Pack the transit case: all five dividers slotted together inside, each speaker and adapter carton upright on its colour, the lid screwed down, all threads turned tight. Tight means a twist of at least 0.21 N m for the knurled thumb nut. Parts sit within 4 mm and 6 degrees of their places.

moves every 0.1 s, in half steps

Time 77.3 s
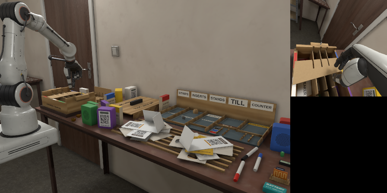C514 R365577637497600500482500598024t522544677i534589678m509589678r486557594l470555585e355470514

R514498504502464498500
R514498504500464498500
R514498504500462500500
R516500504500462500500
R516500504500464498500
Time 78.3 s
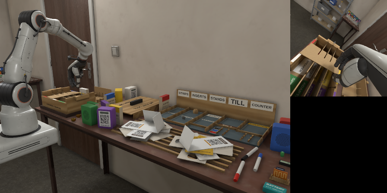C514 R373577640500600500426500567024t522544677i534589678m509589678r486557594l470555585e365477531

hold
hold
R502498496504500506500
R504498494510500514500
R506500492514500522500
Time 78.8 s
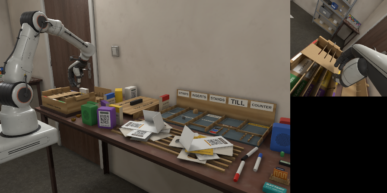C514 R373577640495600503425494565024t522544677i534589678m509589678r486557594l470555585e366478532

R506500492518498526500
R508502492522498530500
R508502492522498532500
R508502492520498532500
R506502494520498532500
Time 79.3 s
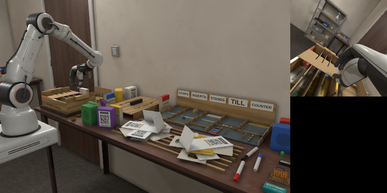C514 R373577640468592522430462560024t522544677i534589678m509589678r486557594l470555585e374480533

R506508494522498532500
R506516494520500532500
R506544494518500528500
R502570494514498522500
R500568496506498512500
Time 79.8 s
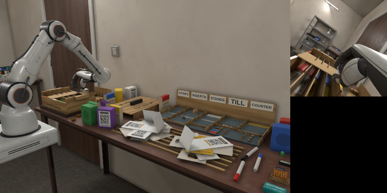C514 R374586640446576537443435550024t522544677i534589678m509589678r486557594l470555585e385490542

R498550498502500504500
R498526496
hold
hold
R500498498
